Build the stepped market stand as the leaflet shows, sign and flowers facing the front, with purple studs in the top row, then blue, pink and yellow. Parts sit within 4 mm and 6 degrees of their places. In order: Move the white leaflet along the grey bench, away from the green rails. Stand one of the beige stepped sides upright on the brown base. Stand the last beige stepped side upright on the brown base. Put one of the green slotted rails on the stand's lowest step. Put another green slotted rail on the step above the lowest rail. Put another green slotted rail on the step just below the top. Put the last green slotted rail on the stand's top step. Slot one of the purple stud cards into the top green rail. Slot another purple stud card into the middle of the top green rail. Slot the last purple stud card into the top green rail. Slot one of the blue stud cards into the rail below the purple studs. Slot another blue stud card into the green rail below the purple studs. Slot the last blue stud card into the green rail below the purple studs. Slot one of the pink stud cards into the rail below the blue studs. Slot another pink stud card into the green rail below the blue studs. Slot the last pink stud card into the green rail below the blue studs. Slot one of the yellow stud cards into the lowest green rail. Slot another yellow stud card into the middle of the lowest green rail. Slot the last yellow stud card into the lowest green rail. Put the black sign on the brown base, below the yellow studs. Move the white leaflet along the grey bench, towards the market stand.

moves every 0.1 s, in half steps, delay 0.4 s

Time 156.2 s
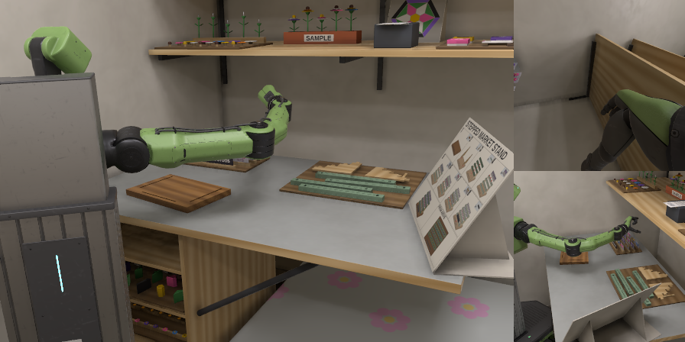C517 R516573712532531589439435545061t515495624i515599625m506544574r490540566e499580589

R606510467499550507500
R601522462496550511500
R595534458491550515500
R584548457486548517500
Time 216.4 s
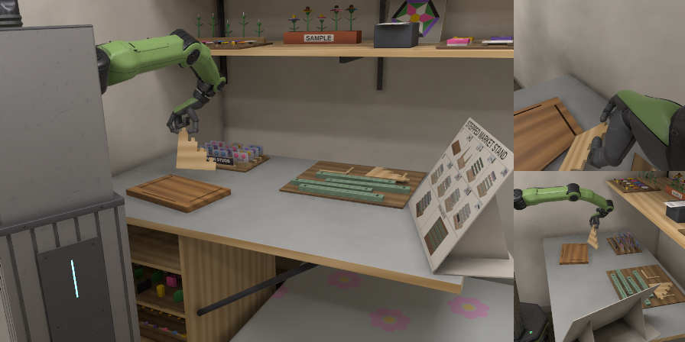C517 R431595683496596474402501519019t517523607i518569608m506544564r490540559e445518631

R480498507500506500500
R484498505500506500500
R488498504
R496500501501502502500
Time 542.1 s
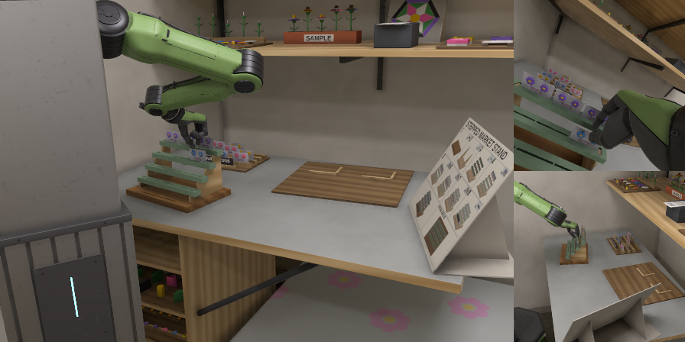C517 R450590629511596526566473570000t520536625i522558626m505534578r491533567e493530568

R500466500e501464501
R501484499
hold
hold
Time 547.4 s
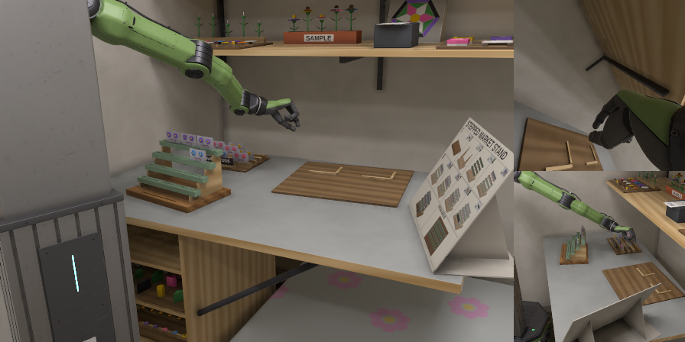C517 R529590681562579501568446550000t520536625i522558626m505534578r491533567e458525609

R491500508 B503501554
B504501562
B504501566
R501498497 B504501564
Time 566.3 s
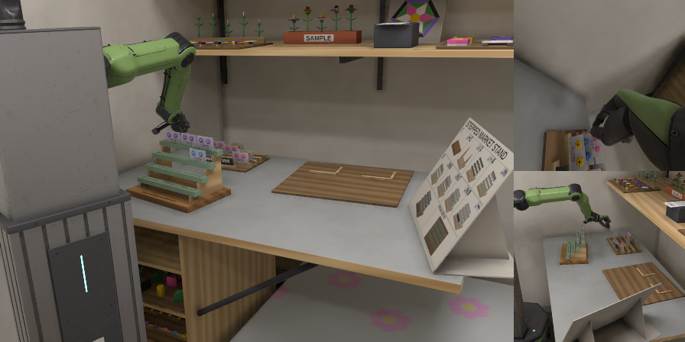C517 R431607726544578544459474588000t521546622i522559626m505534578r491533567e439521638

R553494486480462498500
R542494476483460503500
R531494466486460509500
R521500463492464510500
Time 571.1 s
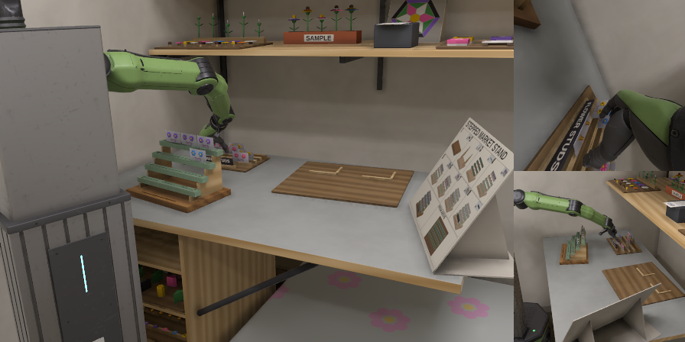C517 R457618717527582550412499548051t515501625i515591626m506544574r490540566e457538623

R499510498e500508500
R499524498e500524500
R500536500e500534500
R501538502e498536501
R501526502e498526501
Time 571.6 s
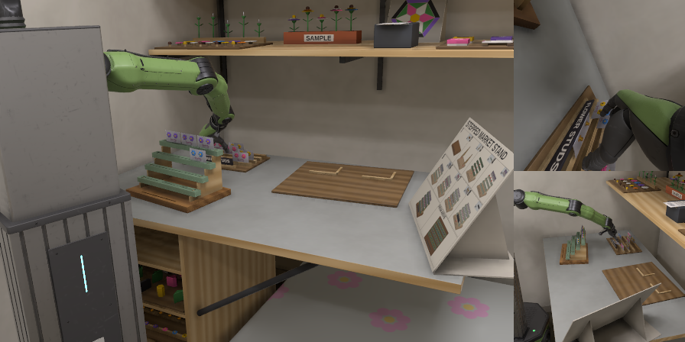C517 R457618717527582550412499548055t515499624i515594625m506544575r490540566e457538623

hold
R499500498
hold
hold
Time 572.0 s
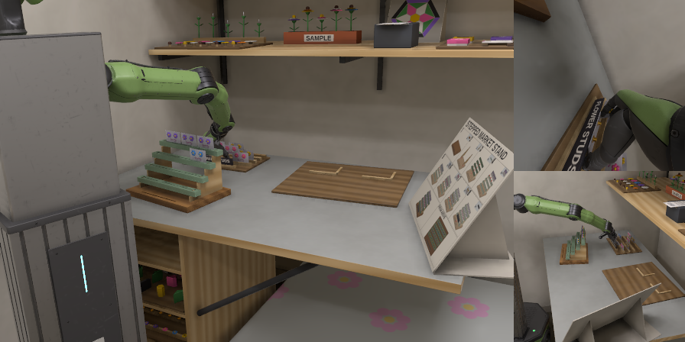C517 R457626717527582550412499548055t515499624i515594625m506544575r490540566e457545623

hold
R500500500499498498500
R502498499
hold
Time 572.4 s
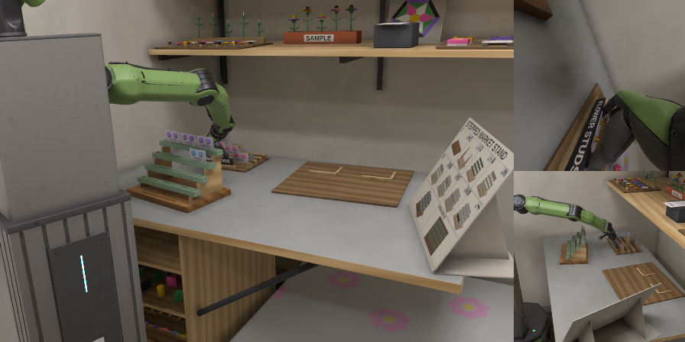C517 R457626717527582551412499548055t515499624i515594625m506544575r490540566e457546623

R502500499
R502500499
hold
hold
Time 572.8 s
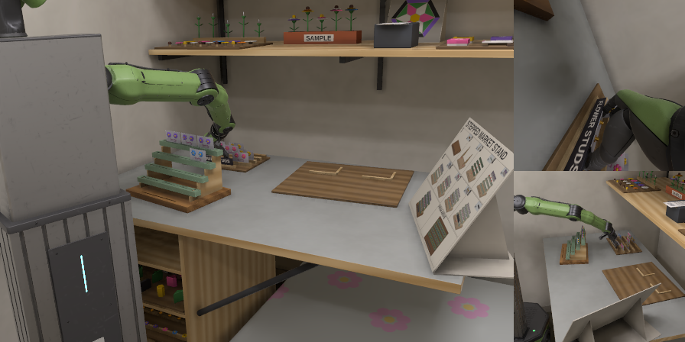C517 R457626717527582550412500547055t515499624i515594625m506544575r490540566e457546623

hold
Rt500506500i500495500
hold
Ri500495500
Rt500505500i500495500
Rt500505500i500495500
Rt500501500i500499500
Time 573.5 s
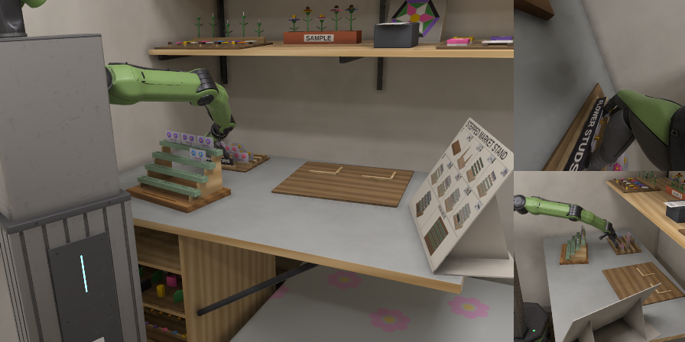C517 R457626717527582550412500547053t515500624i515593625m506544575r490540566e457546623

Rt500505500i500496500m500500499r500500499
Rt500508500i500493500m500500497r500500497
hold
Rt500508500i500491500m500500497r500500497
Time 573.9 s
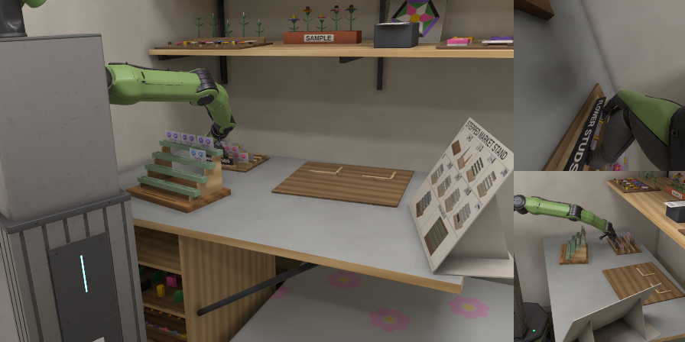C517 R457626717527582550412500547045t515505624i515588625m506544575r490540566e457546623

Rt500508500m500500497r500500497
Rm500500497
Ri501492500m500500497r500500497
R499494498e500494500
R499482498m500500497r500501498e500480500
R499466498e500468500
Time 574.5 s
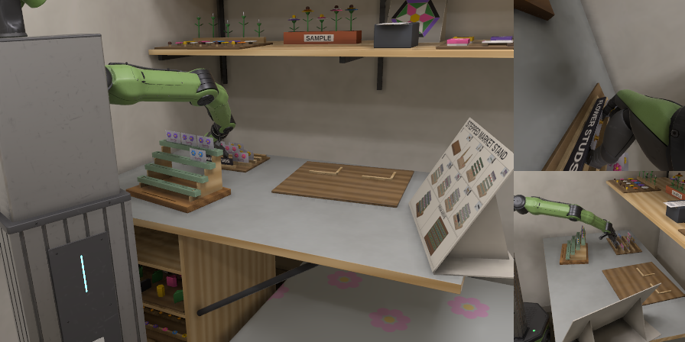C517 R457626717527582550412500547044t515506624i515587625m506544570r490541561e457546623

R499460498e500460500
R499464498m500501498r500501499e500464500
R500480500e500480500
Re500494500
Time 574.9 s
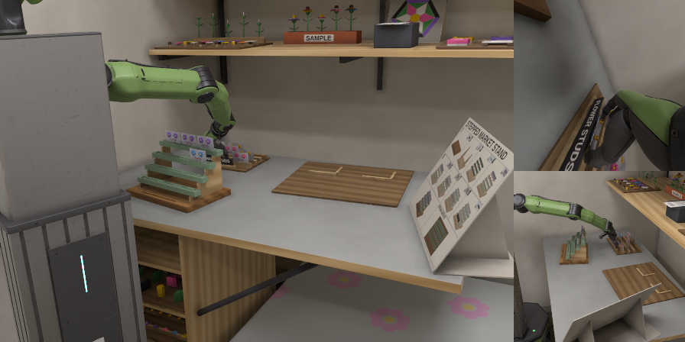C517 R457623717527582550412500547044t515506624i515587625m506544567r490541559e457545623

hold
hold
hold
hold
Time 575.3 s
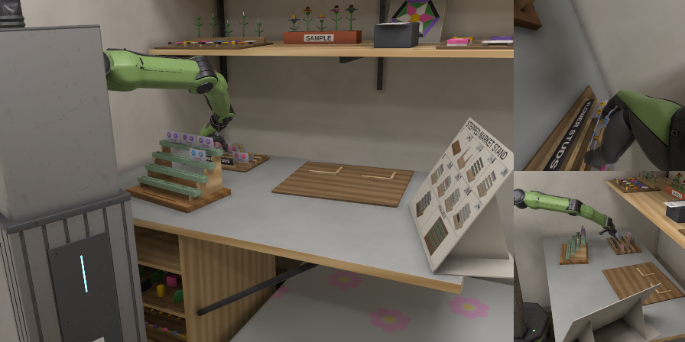C517 R457617717527582550412500547045t515506624i515587625m506545564r490542558e457537623

R500496500
R500488500e500486500
R499474498e502474499
R498462497e502462499
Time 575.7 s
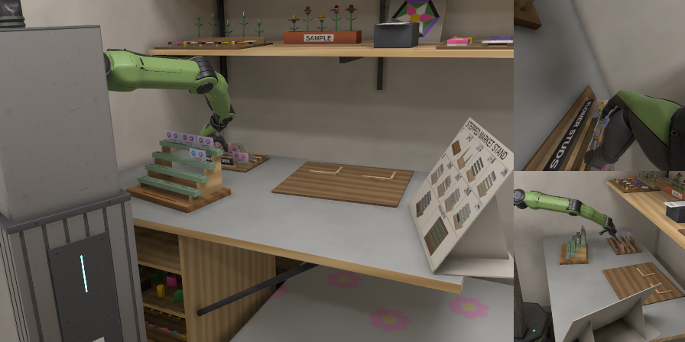C517 R457617717527582550412500547045t515506624i515587625m506545564r490542558e457538623

R499454498e500456500
R499448498e498452504
R499446498e498450504
R499448498e498452504
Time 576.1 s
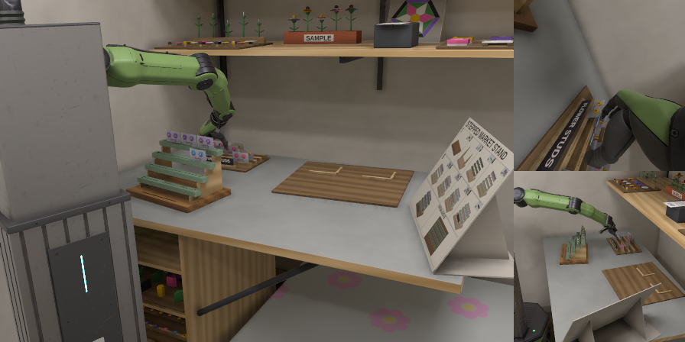C517 R457613717527582550412500547045t515506624i515587625m506545564r490542558e457535623

R498452497e500456500
R500452496502502499500e500456500
R500452496e500456500
R498454497e500456500
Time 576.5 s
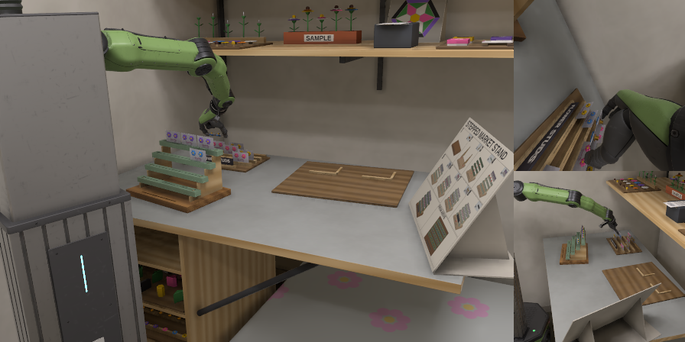C517 R457602717526582550412500547045t515506624i515587625m506545564r490542558e457524624

R498454497e500456500
R498452497e500456500
R500452496e500456500
R500452496e500456500
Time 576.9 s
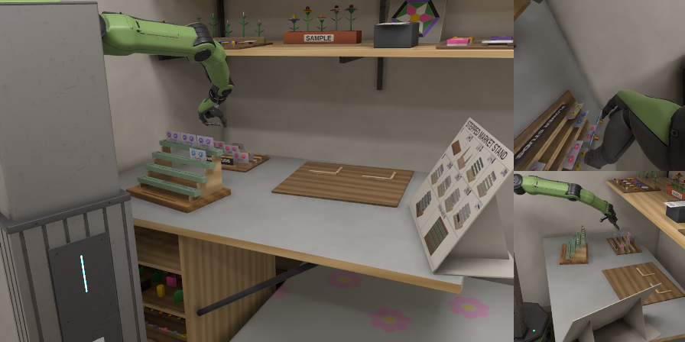C517 R457592717527582550412500547045t515506624i515587625m506545564r490542558e457514624

R500452496e500456500
R498454497e500456500
R498460497e502460499
R498470497e502468496
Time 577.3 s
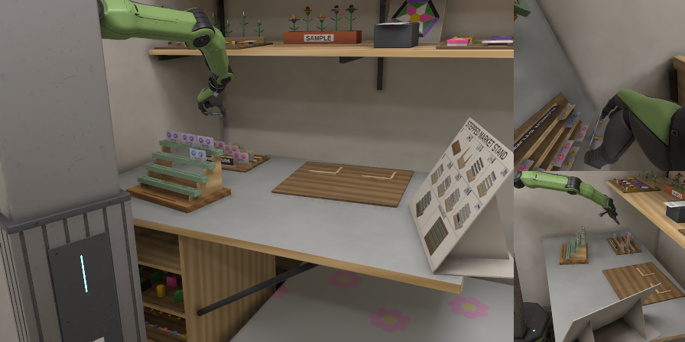C517 R457582717527582550412500547045t515506624i515587625m506545564r490542558e457504624

R501482497e501482497
hold
R501500502t501508500
hold
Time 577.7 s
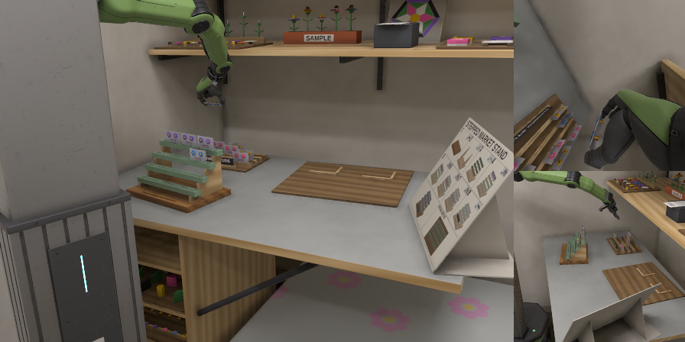C517 R457573717527582550412500548045t515506624i515587625m506545564r490542558e457495624

hold
hold
R494500499499500503500
R490502495498500504500
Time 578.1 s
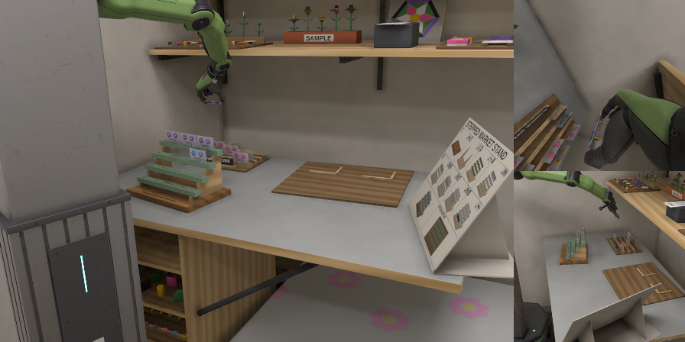C517 R457572717527582550412500548045t515506624i515587625m506545564r490542558e457492623

R484502494494498506500
R479502492493498507500
R472502489492496510500
R468502487490496511500
R463504486491496513500
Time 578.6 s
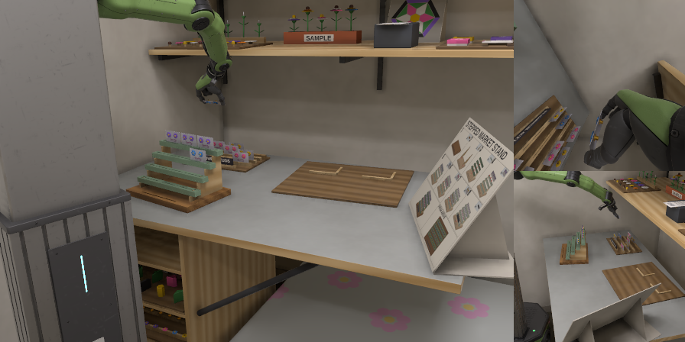C517 R456572716526583550412499548045t515506624i515587625m506545564r490542558e457492623

R458504482490494514500
R457504480487494513500
R457504480489496512500
R457506480489496512500
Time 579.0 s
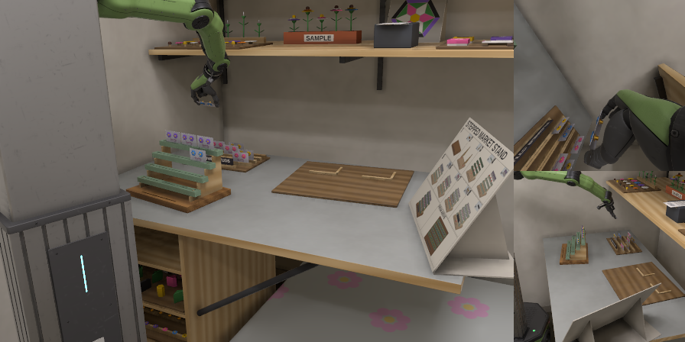C517 R450573714519587545411496546045t515506624i515587625m506545564r490542558e457491624

R458506479490494511500
R457506477490494511500
R457506477490496511500
R459504476490496511500
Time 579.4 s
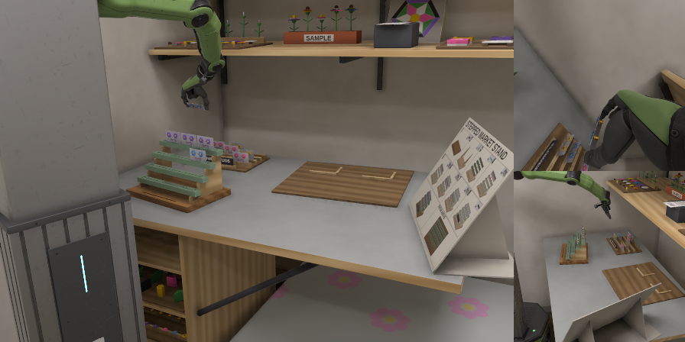C517 R441575710509592538410491543045t515506624i515587625m506545564r490542558e456490624

R459504476489494509500
R461506475489494509500
R460506473491496508500
R461506472491496508500
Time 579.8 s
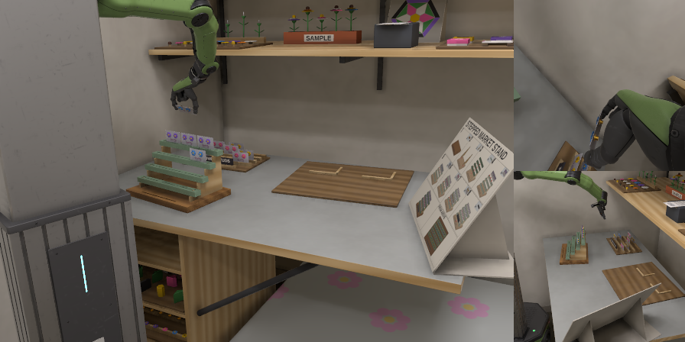C517 R431576705500595532410487541045t515506624i515587625m506545564r490542558e456490625

R462506470491496508500
R462506470491496508500
R464508469493496507500
R465508468493496507500
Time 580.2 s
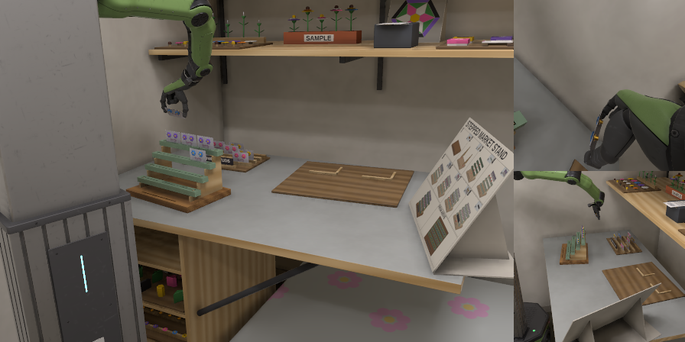C517 R422578699493597524409483539045t515506624i515587625m506545564r490542558e456490625

R467508466493498507500
R466510465493498507500
R468510464492498505500
R470512464492498505500
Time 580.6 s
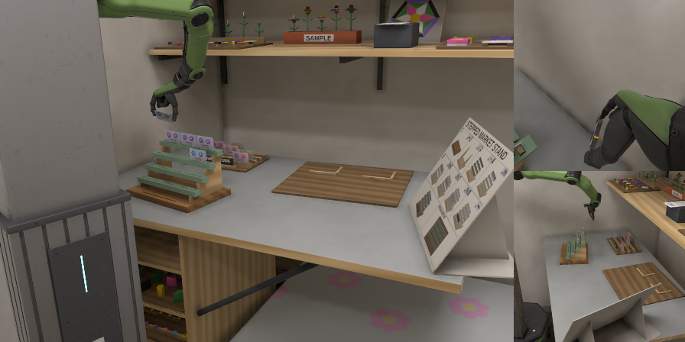C517 R413580692486598517409481537045t515506624i515587625m506545564r490542558e456490625

R472512463492498505500
R473514460492498505500
R474514459493498504500
R477516460493500504500
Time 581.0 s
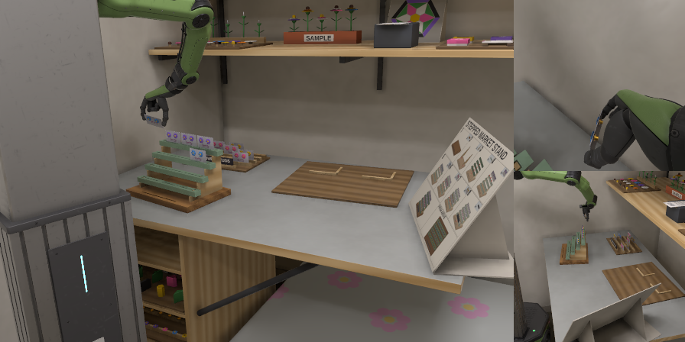C517 R406582684482598511409479537045t515506624i515587625m506545564r490542558e457491624

R479516459492500503500
R480518458494500502500
R483520459494502502500
R488520458494502502500
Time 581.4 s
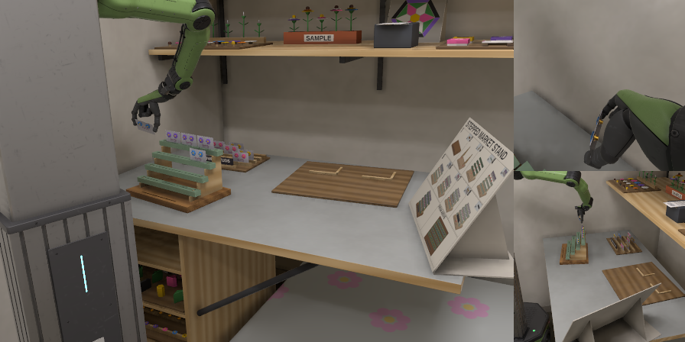C517 R400585676478597506410477537045t515506624i515587625m506545564r490542558e458492622

R491520456493502500500
R494520457494504499500
R496522456494506499500
R500522455496506498500
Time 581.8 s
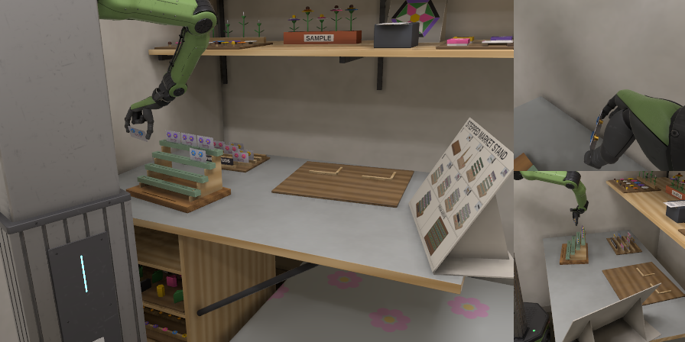C517 R396589667476597501411478539045t515506624i515587625m506545564r490542558e459495620

R503524456495504496500
R507524458495506496500
R508524460495506496500
R512524459496506493500
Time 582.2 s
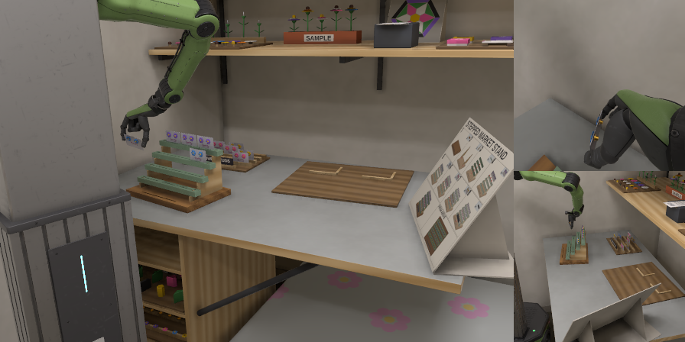C517 R394594657477597498412480543045t515506624i515587625m506545564r490542558e462498616

R514524458496508493500
R517522459497508495500
R520522461496506493500
R521524463496506493500
